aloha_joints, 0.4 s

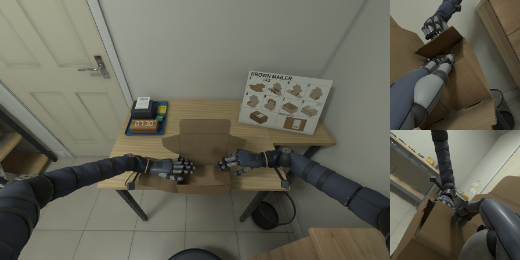R joints 32 48 -59 81 142 -56 -105, 455 -137 107, 3 62 -79, 4 79 62, 69, tips 15 5 125, 23 89 125, 7 89 125, -10 40 66, -22 39 60. L joints 48 36 -92 64 -20 48 66, 461 81 16, -7 -51 -86, -8 86 -51, 29, tips 55 -104 74, 27 -144 97, 5 -153 102, -18 -145 97, -40 -122 86. Torso joints 787. Base. Head 0 48. Camera 126 -1 717, 67 0 -74, 0 -100 0
[0.846, 0.624, -1.610, 1.122, -0.350, 0.843, 1.143, 0.31, 0.055, -0.104, 0.074, 0.027, -0.144, 0.097, 0.005, -0.153, 0.102, -0.018, -0.145, 0.097, -0.040, -0.122, 0.086, 0.560, 0.842, -1.029, 1.406, 2.483, -0.984, -1.838, 0.72, 0.015, 0.005, 0.125, 0.023, 0.089, 0.125, 0.007, 0.089, 0.125, -0.010, 0.040, 0.066, -0.022, 0.039, 0.060, 0.787, 0.000, 0.000, 0.000, -0.002, 0.836]

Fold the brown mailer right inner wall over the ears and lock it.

[0.843, 0.604, -1.623, 1.082, -0.353, 0.856, 1.159, 0.34, 0.060, -0.101, 0.076, 0.027, -0.143, 0.097, 0.005, -0.153, 0.102, -0.018, -0.145, 0.097, -0.041, -0.118, 0.090, 0.556, 0.807, -1.033, 1.374, 2.469, -0.978, -1.847, 0.73, 0.015, 0.005, 0.125, 0.023, 0.089, 0.126, 0.007, 0.089, 0.125, -0.010, 0.040, 0.065, -0.021, 0.039, 0.059, 0.786, 0.000, 0.000, 0.000, -0.004, 0.838]
